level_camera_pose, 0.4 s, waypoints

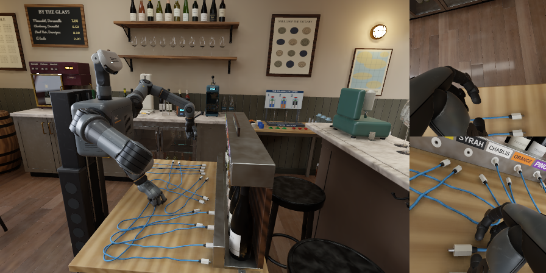R -228 626 942, 4 97 24, 85 9 -51, 11, tips 18 27 108, 26 65 109, 6 44 75, -13 40 66. L -61 453 1475, 32 80 -51, 36 -60 -72, 11, tips 17 -27 107, 26 -65 109, 6 -44 75, -13 -40 67. Base. Camera 636, 1 28 96, 100 -2 0
R443656486504597524585509449011t500500500i500500500m500500500r500500500 L485613619532580449536440428011t500500500i500500500m500500500r500500500 B500500500

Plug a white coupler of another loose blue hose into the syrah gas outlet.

R443660486501597525590509459003t500505500i499491500 Lm500501499
